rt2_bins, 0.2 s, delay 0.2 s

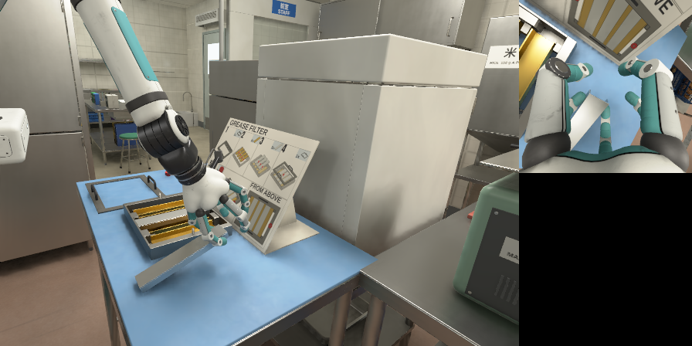R 513 -349 90, 53 0 -85, -27 -95 -17, 71, tips 0 -43 147, 42 -14 146, 26 35 147, -26 36 146, -42 -14 147. Base. Camera 221 -859 408, 56 77 -32, 82 -58 4

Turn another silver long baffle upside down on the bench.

0 129 128 115 128 128 128 146 128 128 128 128 128 128 128 128 128 128 128 128 127 128 127 128 128 128
